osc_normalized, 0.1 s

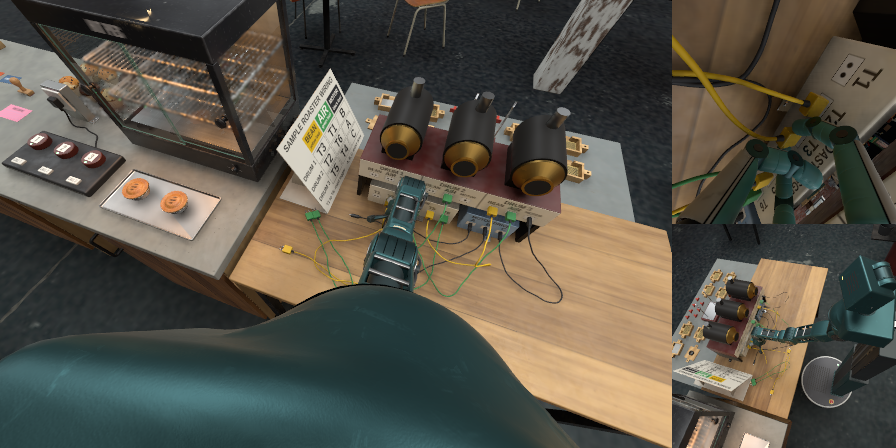R 650 -19 44, 62 -2 -79, 78 -5 62, 30, tips 0 29 107, 17 10 151, -18 11 151. Base. Head 19 60. Camera 90 22 852, 47 16 -87, 33 -94 0

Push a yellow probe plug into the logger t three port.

[0.012, 0.000, 0.001, 0.000, 0.000, 0.000, 0.79, 0.000, 0.000, 0.000, 0.000, 0.000, 0.000, 0.000, 0.000, 0.000, 0.000, 0.000, 0.000, 0.000, 0.000]
